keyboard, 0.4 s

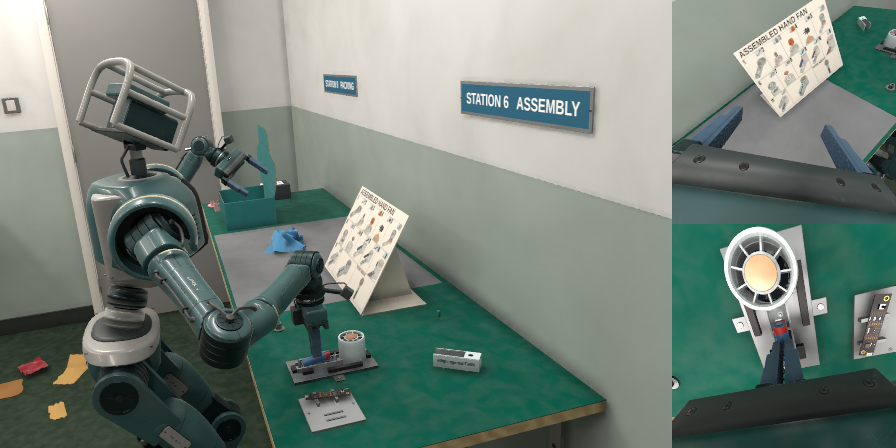R -90 645 1213, 2 100 0, 28 -1 -96, 4. L -289 378 1875, 80 57 -20, -49 41 -77, 110. Base. Camera 694, -2 28 96, 100 7 0

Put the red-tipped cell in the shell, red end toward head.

R> d2 r19 l1 z3
